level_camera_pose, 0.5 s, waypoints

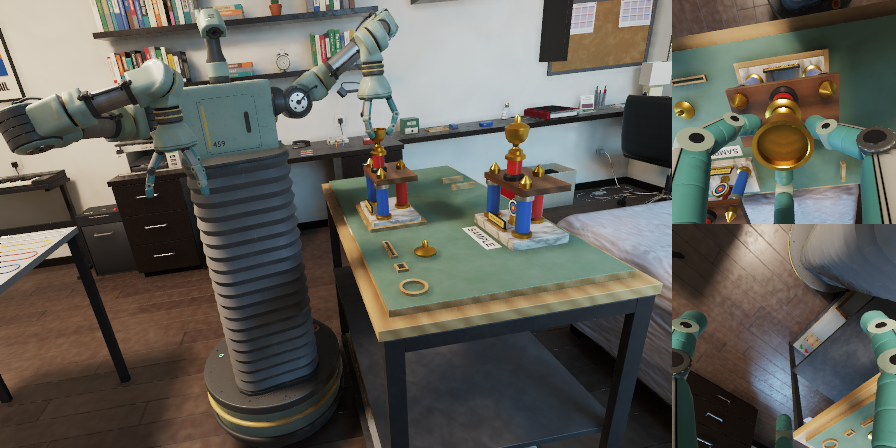R -384 230 918, 0 100 0, 94 0 33, 142, tips 0 -82 147, 71 41 147, -71 41 147. L 98 183 1149, 0 100 0, -49 0 87, 46, tips 0 30 146, 27 -16 146, -28 -15 147. Base. Camera 463, -4 37 93, 99 10 0
R404558480500600500594500533142t500500500i500500500m500500500 L525546537500600500451500587046t500500500i500500500m500500500 B500500500

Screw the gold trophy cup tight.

L524545537500600500451500587051t500503500i503499500m497498500
